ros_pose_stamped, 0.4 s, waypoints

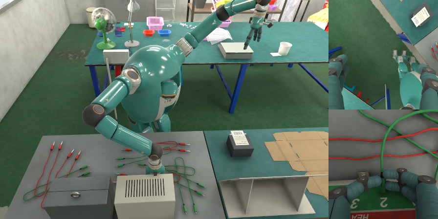R 396 -420 40, 5 -5 -100, 72 70 0, 3, tips 0 -11 130, 12 7 131, -12 10 132. L 396 383 521, 0 0 -100, 0 -100 0, 126, tips 0 75 145, 12 -74 147, -12 -74 147. Base. Camera 812 -860 1052, -49 58 -65, 75 66 2
right_pose: {position: {x: 0.3957, y: -0.4203, z: 0.0400}, orientation: {x: 0.389, y: 0.920, z: -0.011, w: 0.033}}
right_gripper: {position: 0.0026}
right_thumb: {thumb_x: 0.0000, thumb_y: -0.0112, thumb_z: 0.1304}
right_index: {index_x: 0.0115, index_y: 0.0073, index_z: 0.1310}
right_middle: {middle_x: -0.0115, middle_y: 0.0097, middle_z: 0.1316}
left_pose: {position: {x: 0.3961, y: 0.3834, z: 0.5215}, orientation: {x: 1.000, y: 0.000, z: 0.002, w: 0.001}}
left_gripper: {position: 0.1261}
left_thumb: {thumb_x: 0.0000, thumb_y: 0.0751, thumb_z: 0.1454}
left_index: {index_x: 0.0115, index_y: -0.0741, index_z: 0.1465}
left_middle: {middle_x: -0.0115, middle_y: -0.0741, middle_z: 0.1465}
base: {forward: 0.0000, left: 0.0000, turn_left: 0.000}

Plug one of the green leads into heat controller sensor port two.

right_pose: {position: {x: 0.4050, y: -0.4298, z: 0.0424}, orientation: {x: 0.390, y: 0.920, z: -0.012, w: 0.038}}
right_gripper: {position: 0.0000}
right_thumb: {thumb_x: 0.0000, thumb_y: 0.0148, thumb_z: 0.1078}
right_index: {index_x: 0.0115, index_y: -0.0142, index_z: 0.1155}
right_middle: {middle_x: -0.0115, middle_y: -0.0118, middle_z: 0.1160}
left_pose: {position: {x: 0.3977, y: 0.3820, z: 0.5213}, orientation: {x: 1.000, y: 0.000, z: 0.001, w: 0.000}}
base: {forward: 0.0001, left: -0.0002, turn_left: 0.000}
